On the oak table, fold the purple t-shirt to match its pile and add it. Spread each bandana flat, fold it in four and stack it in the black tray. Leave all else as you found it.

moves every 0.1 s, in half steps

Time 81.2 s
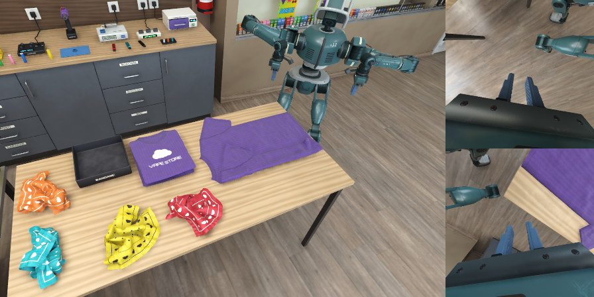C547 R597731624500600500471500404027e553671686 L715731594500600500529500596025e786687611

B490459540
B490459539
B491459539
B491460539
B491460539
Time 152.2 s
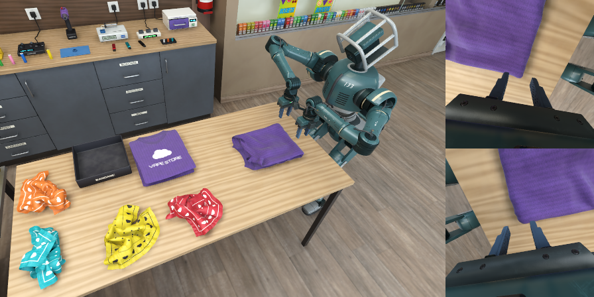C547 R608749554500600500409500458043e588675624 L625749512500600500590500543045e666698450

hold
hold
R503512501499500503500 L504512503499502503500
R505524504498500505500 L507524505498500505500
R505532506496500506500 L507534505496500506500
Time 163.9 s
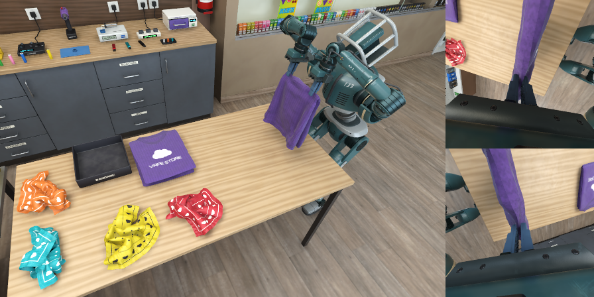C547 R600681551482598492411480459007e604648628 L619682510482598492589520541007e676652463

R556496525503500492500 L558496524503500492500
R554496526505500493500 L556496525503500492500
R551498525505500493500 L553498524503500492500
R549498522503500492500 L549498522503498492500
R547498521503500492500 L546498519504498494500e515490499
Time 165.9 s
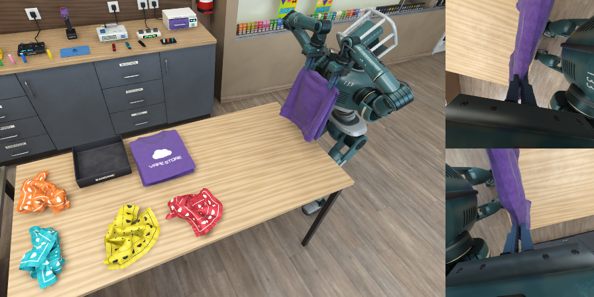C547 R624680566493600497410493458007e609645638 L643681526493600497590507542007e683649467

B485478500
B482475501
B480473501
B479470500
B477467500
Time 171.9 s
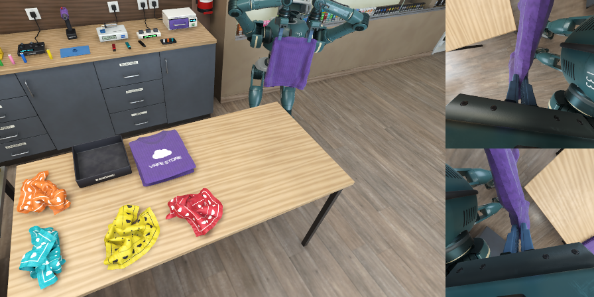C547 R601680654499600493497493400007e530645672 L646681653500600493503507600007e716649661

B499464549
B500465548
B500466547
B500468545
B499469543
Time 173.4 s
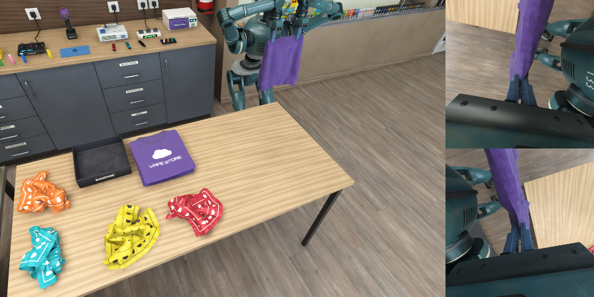C547 R588680644502600493539493408007e516645632 L629681662503600494461507592007e690649699

B499489516
B499490513
B500492510
B500495507
B500497504
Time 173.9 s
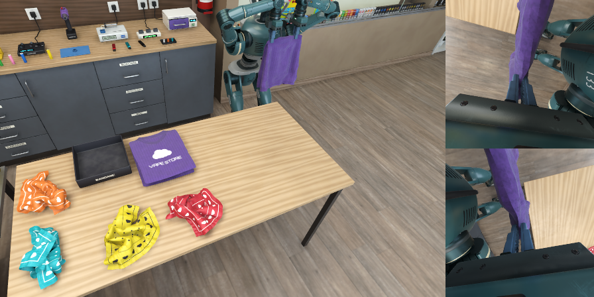C547 R587680643503600493543493410007e515645627 L627681663503600494457507590007e687649702

hold
hold
B500498500
B501495500
B501493500
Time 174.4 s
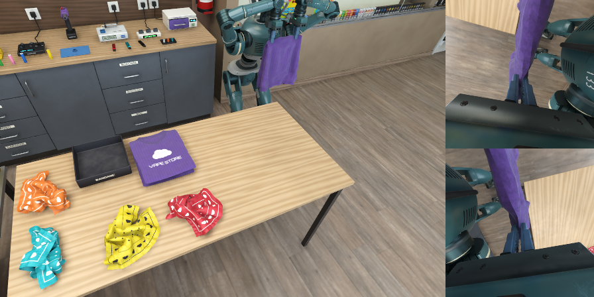C547 R587680643503600493543493410007e515645626 L627681662503600494457507590007e686649702

B501492500
B501491500
B501490500
B501488500
B502486500
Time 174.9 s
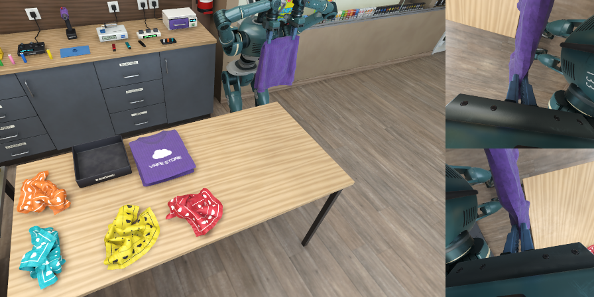C547 R582680640503600493543493410007e510645623 L622681659503600494457507590007e681649699

B502484500
B502483500
B502482500
B502481500
B502479500
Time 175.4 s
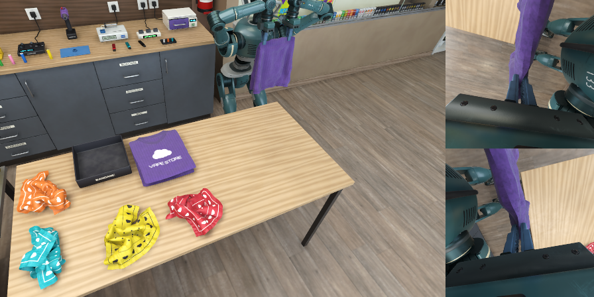C547 R574680635503600493543493410007e502645618 L614681654503600494457507590007e673649694

B503477501
B503476501
B503475500
B503474500
B503472500
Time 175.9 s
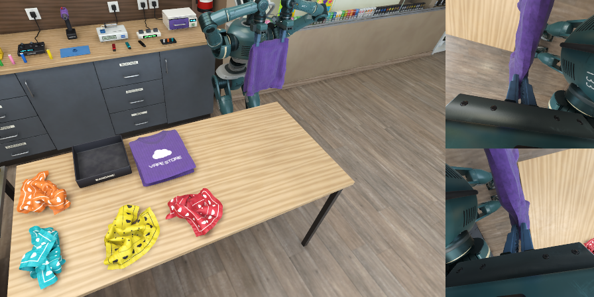C547 R562680627503600493543493410007e491645611 L603681647503600494457507590007e662649687

B503471500
B504470500
B504469500
B504468500
B504467500
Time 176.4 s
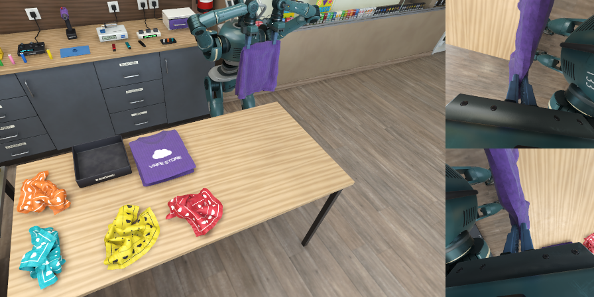C547 R548680618503600493543493410007e476645602 L588681638503600494457507590007e647649678

B504466500
B504465500
B504464500
B504464500
B504463500
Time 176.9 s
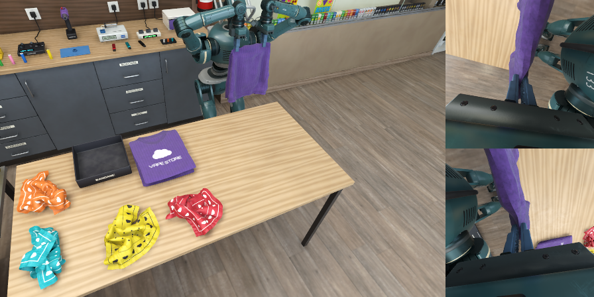C547 R532680608503600493543493410007e460645592 L572681628503600494457507590007e631649667

B505462500
B505462500
B505461501
B504461501
B504460500
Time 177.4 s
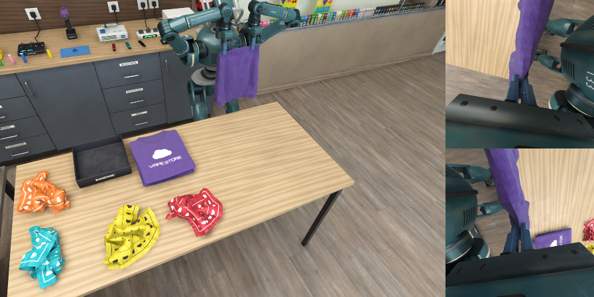C547 R514680597503600493543493410007e442645580 L554681616503600494457507590007e613649656

B505460500
B505460500
B505460500
B505459500
B505459500
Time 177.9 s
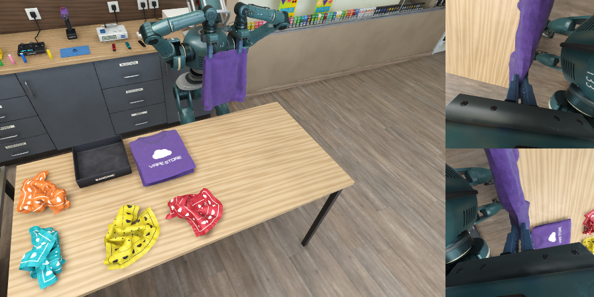C547 R495680585503600493543493410007e423645568 L535681604503600494457507590007e594649644

B504459500
B504459500
B505460500
B505460500
B505460500
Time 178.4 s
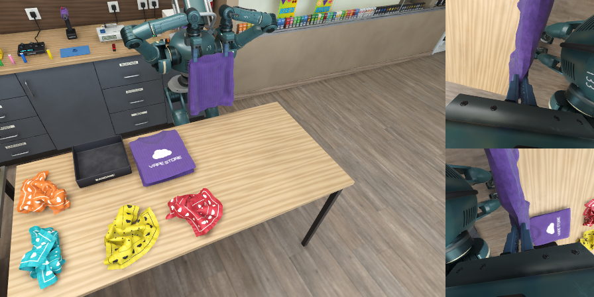C547 R476680573503600493543493410007e404645556 L516681592503600494457507590007e575649632

B505460500
B505461501
B504461501
B504461500
B504462500
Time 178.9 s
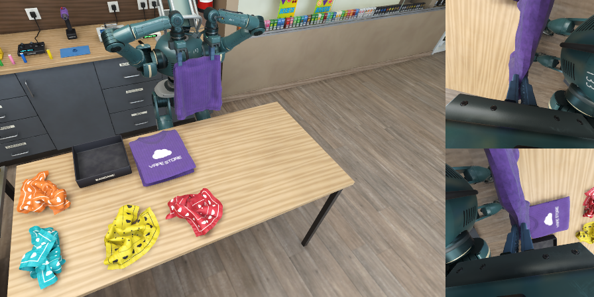C547 R457680561503600493543493410007e386645544 L498681581503600494456507590007e557649621

B505463500
B505463500
B504464500
B504465500
B504466500
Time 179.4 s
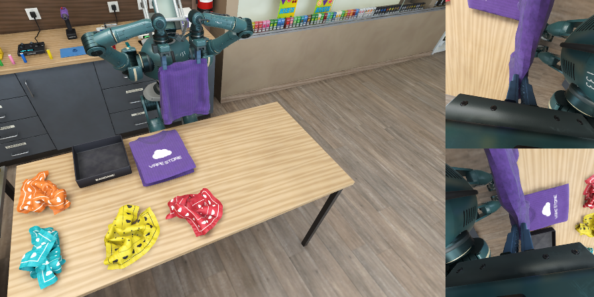C547 R440680550503600493543493410007e369645533 L480681570503600494456507590007e540649610

B504467500
B504468500
B504469500
B503470500
B503471500
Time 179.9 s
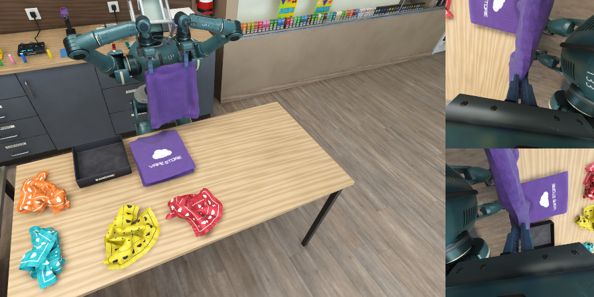C547 R426680540503600494543493410007e354645524 L466681560503600494456507590007e525649600

B503472500
B503473500
B503474500
B503476501
B503477501
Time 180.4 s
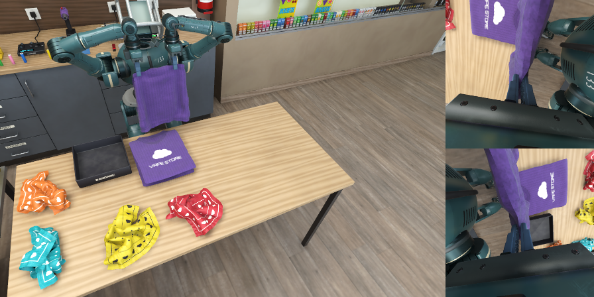C547 R413680533503600493543493410007e342645516 L453681553503600494456507590007e512649593

B503478500
B503480500
B502482500
B502483500
B502484500
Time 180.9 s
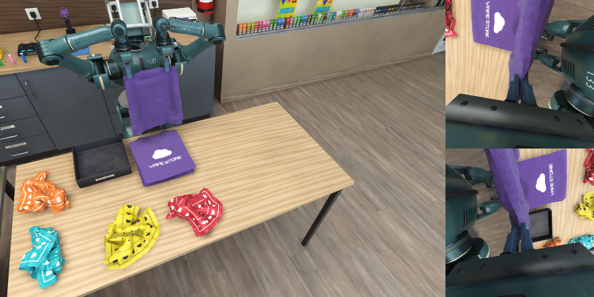C547 R404680527503600493544493410007e332645510 L444681547503600494456507590007e503649587

B502486500
B501487500
B501489500
B501491500
B501492500
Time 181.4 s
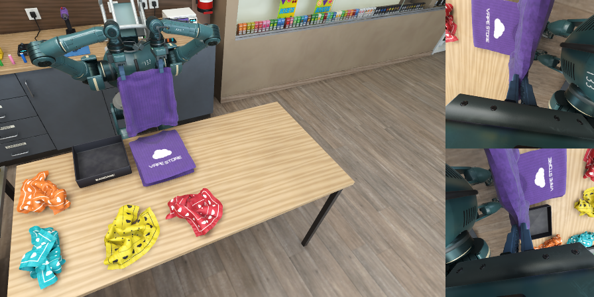C547 R398680523503600493544493410007e327645506 L438681543503600494456507590007e497649583

B501493500
B500495500
B500497500
hold
hold
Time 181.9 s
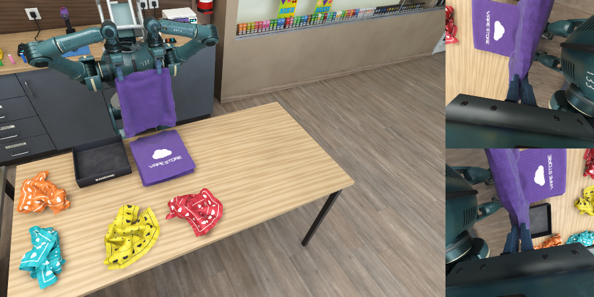C547 R396680522503600493544493410007e325645505 L436681542503600494456507590007e495649582

hold
hold
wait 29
R500502500 L500502500
R504514503 L504514503
R508528503503502501500 L508528503503502501500
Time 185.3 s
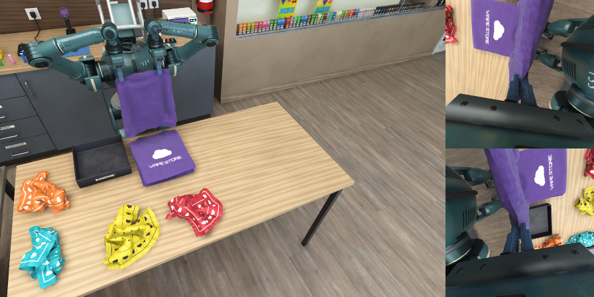C547 R397682522503600494543493410007e325645505 L437683542503600494457506590007e496650582

R508536503505502502500 L510534502504502503500
R507538501505502502500 L509538500504502503500
R506540495505500502500 L507540496505500502500
R506542490505500502500 L508542489505500502500
R510544479504500503500 L511544481504500503500
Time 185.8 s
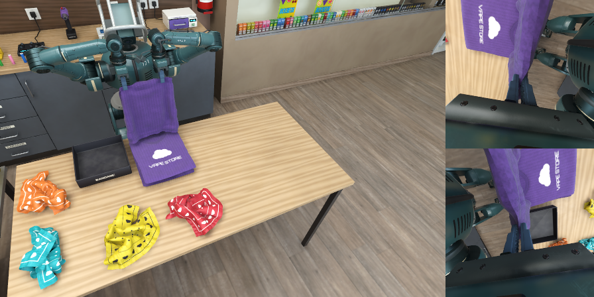C547 R399693521501600499542499409007e327649501 L439694541501600499458502591007e500655580

R513544473504500503500e508516485 L513544473504500503500e508520489
R515542468 L515542468
R514540466 L516540465
R517540462 L517540462
R517540460 L518538461
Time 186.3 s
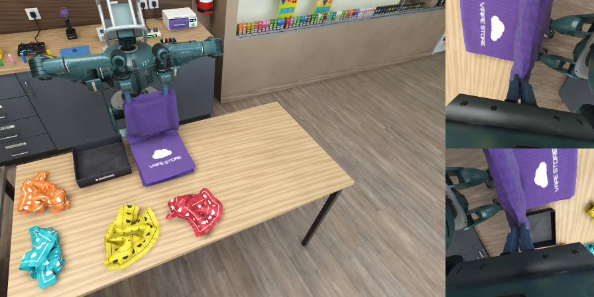C547 R403705512500600500542500409007e329655496 L444706531500600500457500591007e502662576

R519540459 L517538460
R518540461 L517538460
R518538461 L518540461
R517538462 L519538463e500516487
R517538464 L517538464
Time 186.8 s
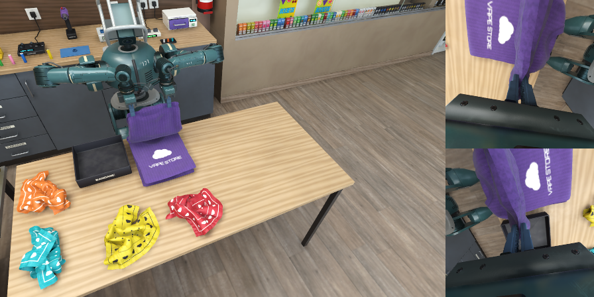C547 R408716501500600500542500409007e333661492 L449716521500600500457500590007e503668572

R514538466e513514491 L516536465
R515536468e512512494 L514534466
R513532469 L513532469
R514530470 L514530470
R513528473 L513528473
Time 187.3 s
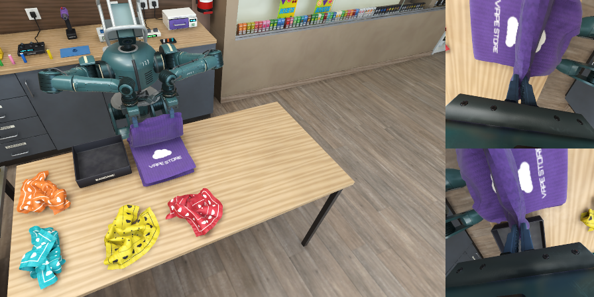C547 R413725492500600500542500409007e336666489 L453726512500600500458500591007e503673568

R510526477 L510526477
R510522479 L510522479
R505512488 L505512488
L503504496
hold
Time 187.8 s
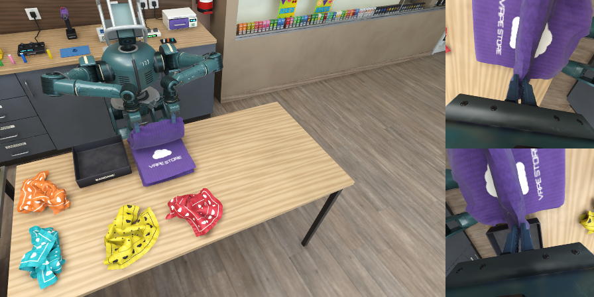C547 R414729489500600500542500409007e338668488 L454730509500600500458500591007e502676566

R499500498
hold
R500500500
hold
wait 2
R505508488 L505508488
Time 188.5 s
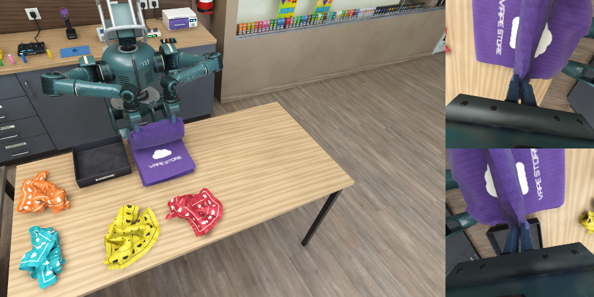C547 R414729489500600500542500409007e338668488 L454730508500600500458500591007e502676566

R509516478 L511516478
R512522471 L513522473
R516524469 L514524470e493508486
R517526467 L517526467e492510484
R516530465 L517528464e491516482
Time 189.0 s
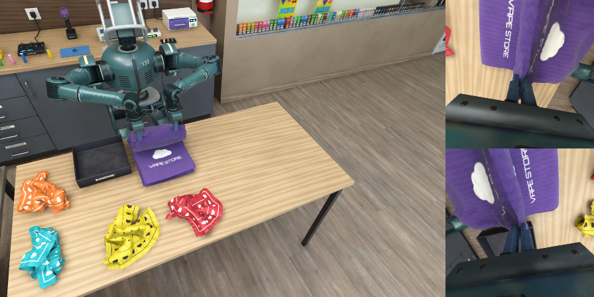C547 R418735480500600500542500409007e342672487 L459736500500600500458500591007e501679562

R517532462 L518532461e491520482
R518534461 L517534460500500500500e487518480
R520534460 L519534459
R520536460501500502500 L519536459501500502500
R519536459 L520536460
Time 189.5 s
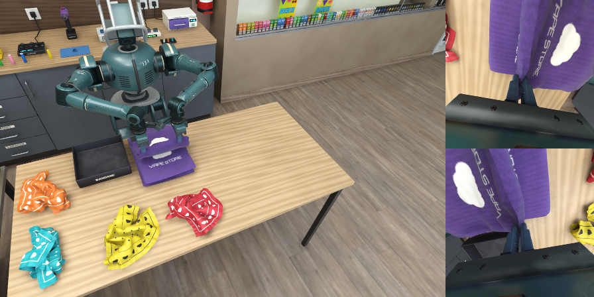C547 R424745469499600501542501409007e350679485 L464746489499600501458499591007e497684556

R517538460503500501500 L518538461503500501500
R516538460503500501500 L517538462504500500500
R517536462504500503500 L517538462504500503500
R517536464504500503500 L516536465504500503500
R517534467503500501500 L515534468504500503500
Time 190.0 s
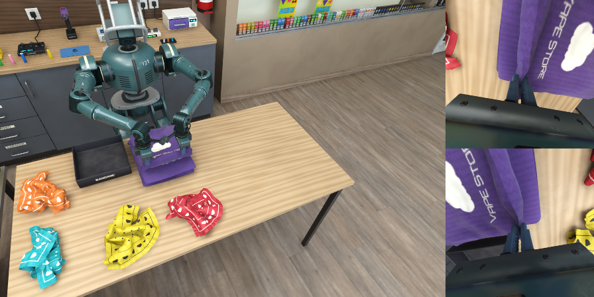C547 R428755459497600505542505409007e360688485 L469756479498600505458494591007e490692549

R514532470505500502500 L513532469505500502500
R513530473505500502500 L512530471505500502500
R510528477505500502500 L510530477504500503500
R508524480504500503500 L509526482503498501500
R505514488 L505514488
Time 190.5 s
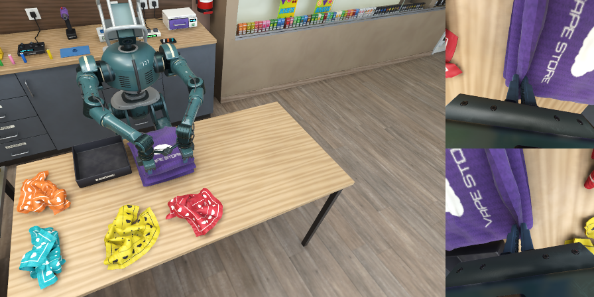C547 R431763453496599510542511410007e371696489 L471764473496599509457490590007e481699542

L503504496500500500500
hold
hold
hold
hold
L501500497
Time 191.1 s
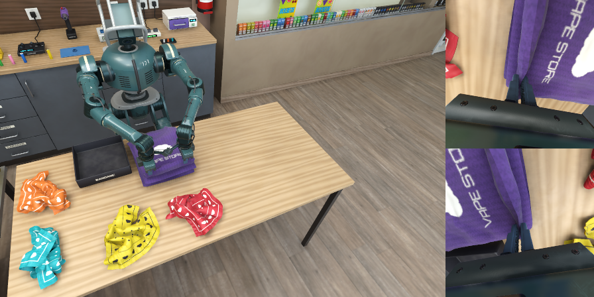C547 R431763453496599509542510410007e372697489 L472764473496599509458490590007e480700542

hold
L501500497
hold
hold
hold
R503506496503498501500 L501506497503500501500
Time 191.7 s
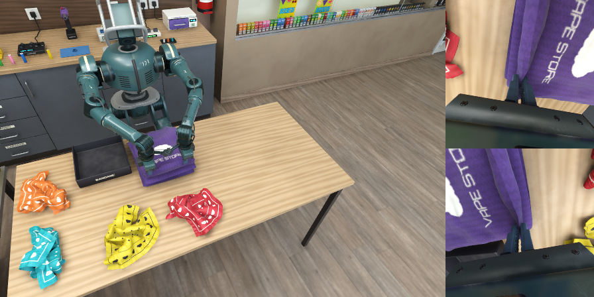C547 R431763453496599509542510410007e372697489 L472764472496599509458490590007e479700541

R504510494504500503527 L503510496505500502527
R503510496503500501500 L503508496
L501504497
hold
hold
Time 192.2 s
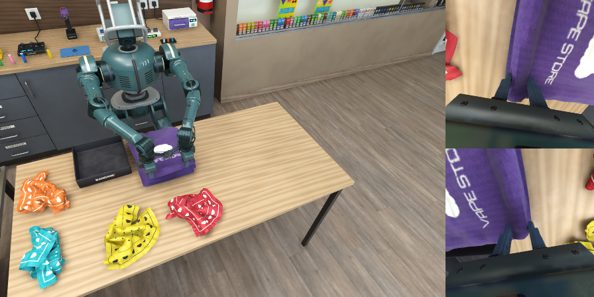C547 R432765452495599511542512410034e375699490 L472765471495599511458487590034e476701539

hold
R499498498 L500498500497500499500
R504494491492500497500 L503494492492500497500
R509490482486500494500 L509490482486500494500
R510482475482500491500 L512482476482500491500e518478509
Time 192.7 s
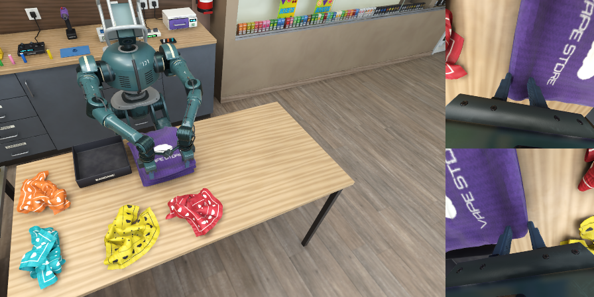C547 R433763450497600506542506410034e373697490 L473764470497600506458494590034e478700541

R511474474479500490500 L513474473481500489500
R512462476482500491500 L510464477482500491500
R509454482485500492500 L509456482483500493500
R499448494 L505448493
R488446508 L500446509497500499500
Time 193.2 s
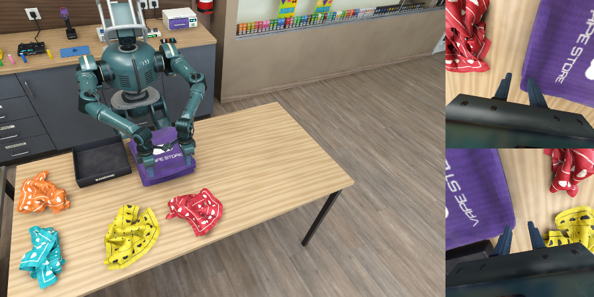C547 R435753445504599491542490410034e367689488 L476754464504599491458510590034e483693543

R478444518500500500500 L495444521
R471442522 L496442527e524458524
R467440524e452454498 L494438532500500500500
R465440525 L495438534
R465442520 L496440531
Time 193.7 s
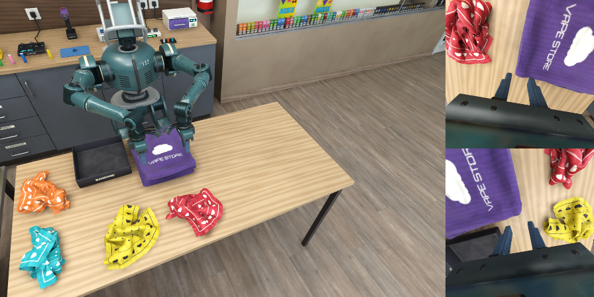C547 R427736450504599490542489410034e355678486 L474737472504599490458511590034e489683550

R470446516 L497444529
R470448511 L497446524
R472450507 L499448521
R474454507 L500452518
R475460504 L502456517
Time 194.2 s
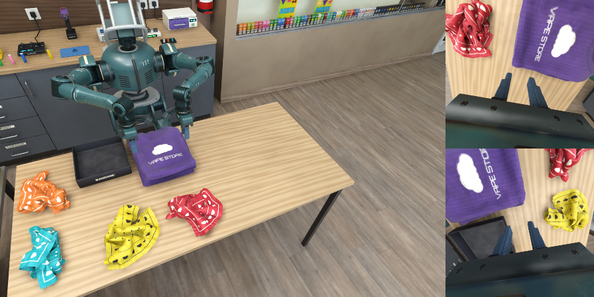C547 R419722453504599491542490410034e347670487 L474723478504599490458510590034e493676555

R476462501 L501460515e500474513
R479468502500500500500 L500466513
R487482502 L501480506
L501494502
hold
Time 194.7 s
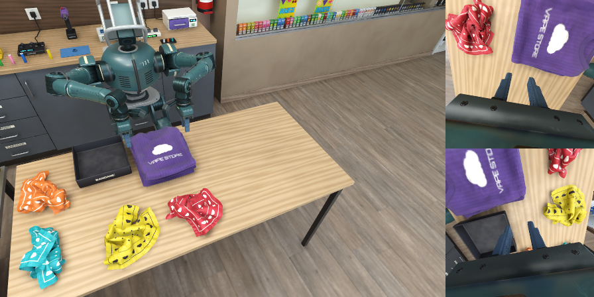C547 R414716454504599490542489410034e343668488 L474716481504599490458510590034e493672557

R502500499
hold
hold
hold
L498502501
hold
